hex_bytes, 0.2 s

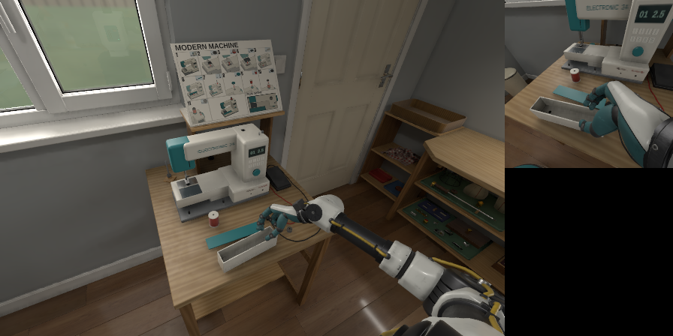R 62 611 460, -53 79 -31, -49 1 87, 29, tips 15 25 125, 23 68 126, 6 68 125, -10 40 66, -21 39 59. Base. Head -33 34. Camera 1415, 2 61 79, 100 -3 0

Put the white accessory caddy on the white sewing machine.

87B7DC8607F864A803BCF80783C7EE8007D27F48007DC7F4800800800800800800800800800800800
